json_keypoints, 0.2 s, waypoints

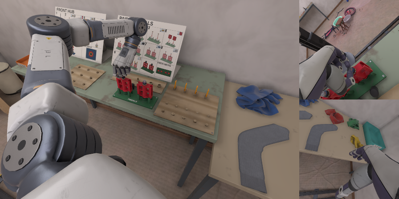R 425 -441 254, 0 0 -100, 100 0 0, 96, tips 15 -12 123, 21 106 124, 4 106 125, -13 107 122, -28 104 102. L 392 555 116, 0 0 -100, 97 24 0, 1, tips 18 -35 107, 19 -58 109, 7 -45 63, -11 -43 56, -22 -42 51. Base. Head 47 46. Camera 104 59 536, 47 51 -72, 74 -68 0
{"right": {"points": [424.9, -441.2, 374.0, 366.9, -441.1, 254.0, 482.9, -441.1, 254.0], "thumb": [15.0, -12.0, 123.1], "index": [21.1, 105.7, 124.2], "middle": [4.0, 106.3, 125.3], "ring": [-12.5, 106.7, 121.6], "little": [-28.1, 104.4, 102.2]}, "left": {"points": [392.1, 554.9, 236.0, 402.9, 557.4, 116.1, 382.1, 552.2, 116.0], "thumb": [17.9, -35.1, 106.6], "index": [19.0, -58.1, 108.6], "middle": [6.8, -45.0, 63.1], "ring": [-10.5, -43.4, 55.6], "little": [-22.0, -41.6, 51.1]}, "base": [0.0, 0.0, 0.000], "head": [0.828, 0.800]}

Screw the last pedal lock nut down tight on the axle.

{"right": {"points": [425.3, -440.5, 374.1, 367.3, -440.5, 254.1, 483.3, -440.5, 254.1], "thumb": [14.9, -12.0, 123.1]}, "left": {"points": [392.5, 555.3, 233.9, 404.4, 558.5, 113.9, 380.4, 552.5, 113.9], "thumb": [17.9, -32.0, 106.6], "index": [18.4, -61.6, 108.6], "middle": [6.8, -45.1, 63.0], "ring": [-10.2, -42.8, 55.8], "little": [-21.5, -41.6, 51.0]}, "base": [0.0, 0.1, 0.000]}
